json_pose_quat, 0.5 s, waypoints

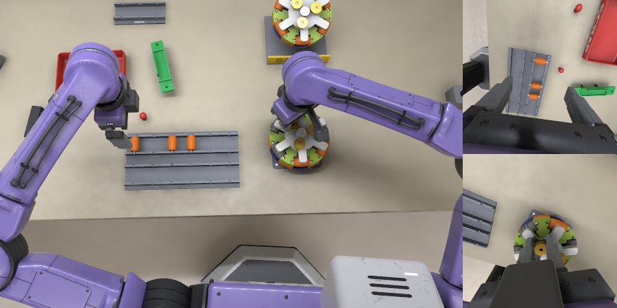R 484 13 98, 0 -1 -100, 62 -79 0, 24. L 438 365 175, 0 0 -100, 100 7 0, 94. Base. Camera 142 132 963, 29 1 -96, 5 -100 0
{"right": {"position": [0.484, 0.013, 0.098], "rotation": [0.002, 0.945, 0.326, -0.002], "gripper": 0.024}, "left": {"position": [0.438, 0.365, 0.175], "rotation": [0.001, 0.681, 0.732, 0.000], "gripper": 0.094}, "base": [0.000, 0.000, 0.000]}

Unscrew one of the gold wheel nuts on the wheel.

{"right": {"position": [0.475, 0.017, 0.098], "rotation": [0.002, 0.663, 0.749, -0.001], "gripper": 0.021}}
